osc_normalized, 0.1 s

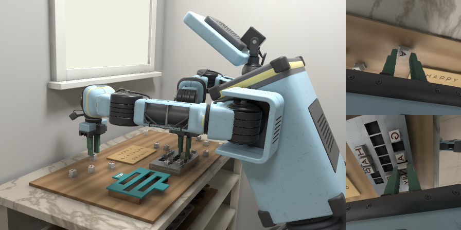R 339 41 75, 0 -1 -100, -100 -8 1, 17. L 660 187 51, 0 -1 -100, 8 -100 1, 27. Base. Camera -176 1075 471, 47 -85 -21, -87 -49 5

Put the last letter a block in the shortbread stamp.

[-0.003, 0.002, -0.020, 0.000, 0.000, 0.000, 0.78, -0.001, 0.003, -0.022, 0.000, 0.000, 0.000, 0.51, 0.000, 0.000, 0.000]
